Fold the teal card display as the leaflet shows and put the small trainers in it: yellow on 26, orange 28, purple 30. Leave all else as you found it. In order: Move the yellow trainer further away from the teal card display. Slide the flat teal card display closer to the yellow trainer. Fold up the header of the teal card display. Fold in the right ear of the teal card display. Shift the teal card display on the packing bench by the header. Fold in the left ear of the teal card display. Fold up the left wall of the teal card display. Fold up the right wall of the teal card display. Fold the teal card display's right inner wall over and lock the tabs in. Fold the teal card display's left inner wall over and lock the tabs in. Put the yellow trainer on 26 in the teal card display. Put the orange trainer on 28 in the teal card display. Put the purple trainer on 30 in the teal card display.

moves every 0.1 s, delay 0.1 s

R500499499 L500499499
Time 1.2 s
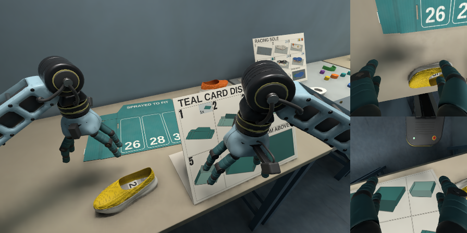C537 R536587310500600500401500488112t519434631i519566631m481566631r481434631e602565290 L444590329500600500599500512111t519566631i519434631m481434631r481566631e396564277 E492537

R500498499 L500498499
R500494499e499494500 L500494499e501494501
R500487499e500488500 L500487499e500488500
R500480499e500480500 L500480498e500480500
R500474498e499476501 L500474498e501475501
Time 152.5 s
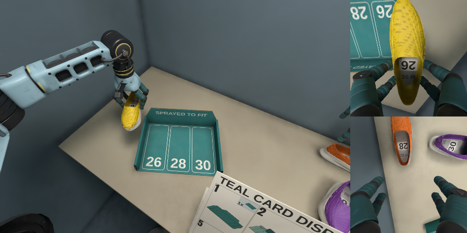C552 R642616324500600500443500418096t518444631i519556631m481556631r481444631e618546252 L461617357500600500401500514051t519533630i519465631m481471631r481527631e405563304 E509552

B479447514
L497501500500500500500 B482454512
L497500500 B486463509
B490475506
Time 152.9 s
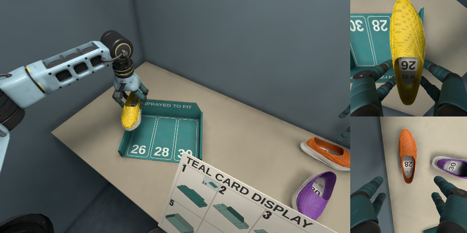C552 R642616325500600500443500418096t518444631i519556631m481556631r481444631e618546253 L461617357500600500401500513051t519533630i519465631m481471631r481527631e404563304 E509552

B495488503
hold
hold
hold
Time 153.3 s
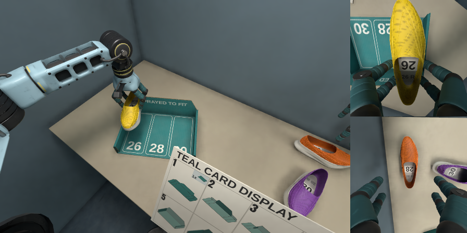C552 R641616325500600500443500418096t518444631i519556631m481556631r481444631e620545252 L460617358500600500401500513051t519533630i519465631m481471631r481527631e406563302 E509552

hold
hold
hold
hold
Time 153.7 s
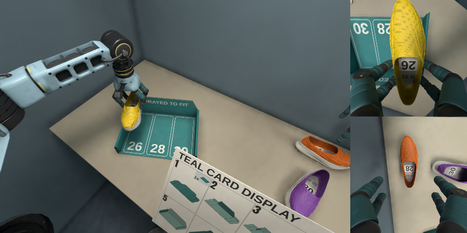C552 R642616324500600500443500418096t518444631i519556631m481556631r481444631e620546252 L461617357500600500401500513051t519533630i519465631m481471631r481527631e407563302 E509552

hold
R496503500t500503500i500496500m500497500r500504500 L497515500
R496508499t500505500i500495500m500496500r500505500 L496530500
R496518499t500505500i500495500r500505500 L497545500
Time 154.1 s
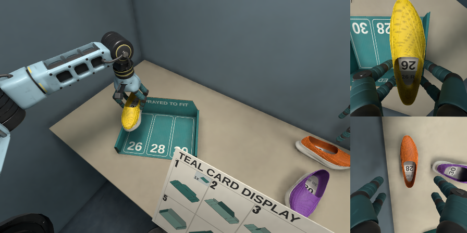C552 R642617324500600500443500418093t518445631i519554631m481555631r481446631e621546252 L461620357500600500401500513051t519533630i519465631m481471631r481527631e407563302 E509552

R497526499t500505500i500495500m500496500r500505500 L497550500
R497535499t500505500i500495500m500496500r500505500 L498550499
R498540499t500505500i500495500m500496500r500505500 L498547499
R498543499t500505500i500495500m500496500r500505500 L499539499
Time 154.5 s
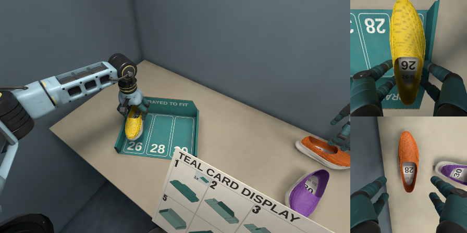C552 R641627324500600500443500418081t519452631i519549631m481550631r481451631e620548253 L460637358500600499401500513051t519533630i519465631m481471631r481527631e409569302 E509552

R500543499t500505500i500495500m500496500r500505500 L499530499
R499540499t500505500i500495500m500496500r500505500 L499521498
R499535498t500505500i500495500m500496500r500505500 L499513499
R499526499t500505500i500495500m500496500r500505500 L499508499
